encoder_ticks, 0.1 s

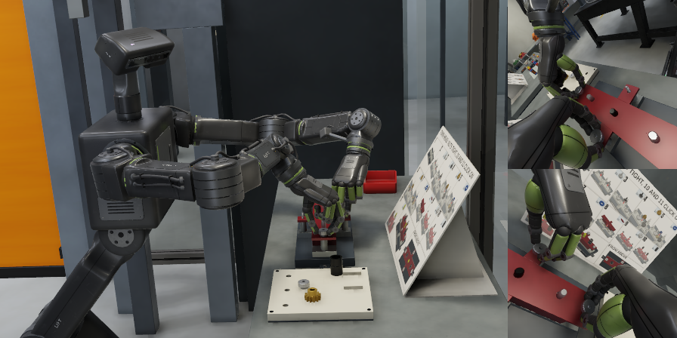R joints 97 39 -96 117 57 -83 87, 488 -117 88, 1 0 -100, 100 -9 1, 17, tips 16 30 124, 23 61 125, 7 61 124, -10 40 58, -21 40 53. L joints 81 9 -64 50 103 -93 -73, 540 7 89, 0 1 -100, 42 91 1, 17, tips 15 -31 124, 24 -64 126, 6 -63 125, -9 -41 58, -21 -40 53. Torso joints 392. Base. Camera 525 -1689 703, -12 95 -28, 99 10 -7
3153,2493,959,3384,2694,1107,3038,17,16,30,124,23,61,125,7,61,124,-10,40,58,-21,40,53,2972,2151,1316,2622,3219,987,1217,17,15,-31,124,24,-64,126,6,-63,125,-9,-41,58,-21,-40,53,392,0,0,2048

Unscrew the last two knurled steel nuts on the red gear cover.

3147,2552,964,3387,2720,1242,2827,2,17,49,117,22,51,122,6,56,122,-10,41,57,-21,41,52,2951,2227,1303,2769,3188,1107,1439,2,16,-44,120,22,-54,123,6,-59,123,-10,-41,57,-21,-41,52,392,0,0,2048
